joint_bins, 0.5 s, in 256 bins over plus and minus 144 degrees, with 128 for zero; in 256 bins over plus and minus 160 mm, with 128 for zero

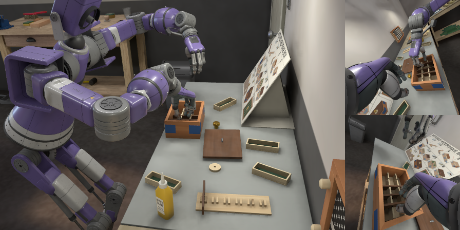R joints 109 31 -85 115 64 -62 32, 461 44 933, 0 -1 -100, 57 82 -1, 27, tips 15 26 125, 23 68 125, 7 68 126, -10 40 66. L joints 135 77 -98 109 121 -56 -35, 478 237 1043, 8 -15 -99, -49 86 -17, 22, tips 15 -29 124, 24 -65 125, 6 -66 125, -10 -40 66. Torso joints 397. Base. Camera 688 -1031 1507, -22 86 -46, 98 21 -6

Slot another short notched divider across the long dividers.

125 120 130 130 114 103 164 74 128 128 128 128 128 128 128 128 128 128 128 128 128 128 128 128 128 128 128 58 128 128 128 128 128 128 128 128 128 128 128 128 128 128 128 128
